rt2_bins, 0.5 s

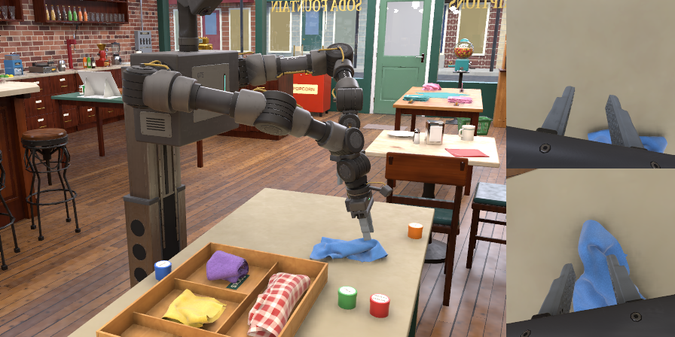R 649 37 77, 23 12 -97, 11 -99 -10, 40. L 506 261 152, 0 0 -100, 97 -25 0, 40. Base. Camera 1000 -1350 657, -45 85 -26, 88 47 0

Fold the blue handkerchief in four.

0 93 104 141 116 148 137 176 128 128 128 128 128 128 163 128 128 128
